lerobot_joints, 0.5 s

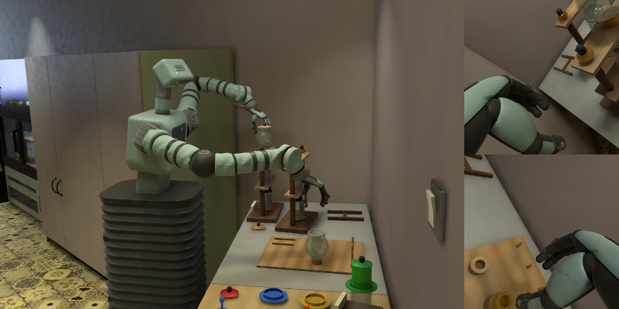R joints 70 51 -52 66 91 -66 24, 672 -248 180, -1 0 -100, 93 36 -1, 46, tips 13 10 105, 18 68 105, 4 69 105. L joints 46 127 -35 127 126 -49 27, 396 360 345, -1 0 -100, -97 25 0, 38, tips 13 -14 105, 18 -64 105, 3 -64 105. Torso joints 243. Base. Camera 736 -1928 697, -20 96 -20, 98 20 -3
{"right_j1.pos": 70.4, "right_j2.pos": 50.7, "right_j3.pos": -51.9, "right_j4.pos": 66.1, "right_j5.pos": 90.6, "right_j6.pos": -65.9, "right_j7.pos": 24.0, "right_grip.pos": 57, "right_thumb_x.pos": 12.5, "right_thumb_y.pos": 10.1, "right_thumb_z.pos": 104.7, "right_index_x.pos": 17.7, "right_index_y.pos": 68.4, "right_index_z.pos": 105.1, "right_middle_x.pos": 3.6, "right_middle_y.pos": 68.5, "right_middle_z.pos": 105.3, "left_j1.pos": 46.4, "left_j2.pos": 127.2, "left_j3.pos": -35.0, "left_j4.pos": 127.4, "left_j5.pos": 125.7, "left_j6.pos": -49.1, "left_j7.pos": 27.4, "left_grip.pos": 47, "left_thumb_x.pos": 12.9, "left_thumb_y.pos": -14.0, "left_thumb_z.pos": 104.7, "left_index_x.pos": 18.1, "left_index_y.pos": -64.4, "left_index_z.pos": 105.2, "left_middle_x.pos": 3.2, "left_middle_y.pos": -64.3, "left_middle_z.pos": 105.0, "t1.pos": 243.4, "forward.pos": 0.0, "left.pos": 0.0, "turn_left.pos": 0.0}

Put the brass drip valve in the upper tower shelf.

{"right_j1.pos": 64.8, "right_j2.pos": 45.6, "right_j3.pos": -53.1, "right_j4.pos": 58.0, "right_j5.pos": 81.0, "right_j6.pos": -55.2, "right_j7.pos": 23.6, "right_grip.pos": 57, "right_thumb_x.pos": 12.5, "right_thumb_y.pos": 10.4, "right_thumb_z.pos": 104.1, "right_index_x.pos": 17.7, "right_index_y.pos": 68.5, "right_index_z.pos": 105.1, "right_middle_x.pos": 3.8, "right_middle_y.pos": 69.1, "right_middle_z.pos": 105.2, "left_j1.pos": 46.4, "left_j2.pos": 127.2, "left_j3.pos": -35.0, "left_j4.pos": 127.4, "left_j5.pos": 125.6, "left_j6.pos": -49.0, "left_j7.pos": 27.4, "left_grip.pos": 47, "left_thumb_x.pos": 13.0, "left_thumb_y.pos": -13.7, "left_thumb_z.pos": 104.7, "left_index_x.pos": 18.1, "left_index_y.pos": -64.5, "left_index_z.pos": 105.2, "left_middle_x.pos": 3.2, "left_middle_y.pos": -63.5, "left_middle_z.pos": 105.0, "t1.pos": 243.5, "forward.pos": 0.1, "left.pos": 0.0, "turn_left.pos": 0.0}
